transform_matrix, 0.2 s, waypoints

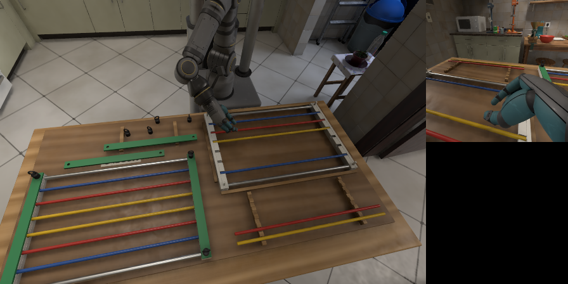R 430 -43 101, 6 70 -71, 100 -10 0, 6, tips 13 26 105, 13 53 106, 5 37 62. Base. Camera 830 -222 612, -56 16 -82, 19 98 6
matrix: 0.071 0.995 0.064 0.430 0.704 -0.095 0.704 -0.043 0.707 -0.005 -0.708 0.101; gripper: 0.006; thumb: 0.013 0.026 0.105; index: 0.013 0.053 0.106; middle: 0.005 0.037 0.062
base: 0.000 0.000 0.000

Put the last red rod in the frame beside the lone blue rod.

matrix: 0.046 0.994 0.101 0.487 0.706 -0.104 0.700 -0.012 0.707 0.039 -0.707 0.098
